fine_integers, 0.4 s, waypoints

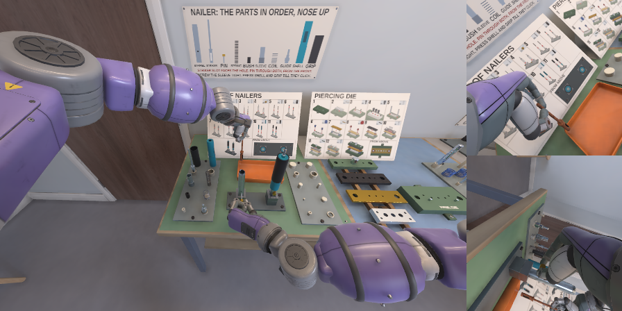R 442 34 859, 93 13 -34, -14 99 0, 0, tips 15 36 124, 16 57 125, 7 44 63, -10 42 56. L 676 66 934, 9 -3 -100, -95 30 -9, 0, tips 17 -37 106, 19 -53 108, 6 -44 66, -10 -42 58. Base. Head 10 42. Camera 176 14 1296, 73 13 -67, 17 -99 0
44189,3427,85926,-1405,19135,947,0,1509,3570,12377,1596,5708,12499,651,4423,6330,-998,4213,5607,67550,6553,93350,-18161,24906,-1146,0,1735,-3660,10612,1891,-5313,10795,644,-4434,6563,-975,-4205,5823,0,0,0,1728,7333

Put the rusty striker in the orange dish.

44176,3431,85887,-1407,19140,948,0,1603,4823,11909,1787,4456,12028,642,4419,6312,-996,4216,5599,67311,5905,90010,-18150,24908,-1147,59,1811,-3982,10466,1940,-5005,10635,641,-4442,6565,-973,-4208,5815,-3,-1,0,1719,7328
